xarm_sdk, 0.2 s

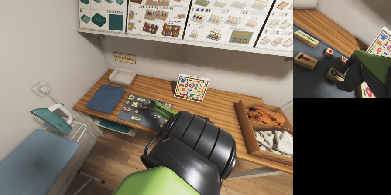R 381 -545 35, 0 0 -100, 27 -96 0, 12, tips 15 28 124, 15 65 126, 6 44 74, -10 40 65. Base. Head -52 49. Camera 99 -62 828, 41 -52 -75, -78 -62 0
arm.set_servo_cartesian([380.6, -545.2, 35.3, 179.8, 0.0, 15.7])
arm.set_gripper_position(102)
arm.move_thumb(14.9, 27.5, 124.4)
arm.move_index(15.0, 64.6, 125.6)
arm.move_middle(6.3, 43.6, 73.6)
arm.move_ring(-10.0, 40.5, 65.2)
base.move(0.0, 0.0, 0.0)
head.move(-51.6, 48.8)

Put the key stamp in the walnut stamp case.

arm.set_servo_cartesian([379.9, -545.0, 54.1, 178.5, 0.5, 15.7])
arm.set_gripper_position(71)
arm.move_thumb(15.0, 30.1, 123.9)
arm.move_index(15.1, 62.9, 124.8)
arm.move_middle(6.2, 43.4, 72.4)
arm.move_ring(-10.0, 40.4, 64.0)
base.move(0.1, 0.0, 0.0)
head.move(-51.5, 48.8)
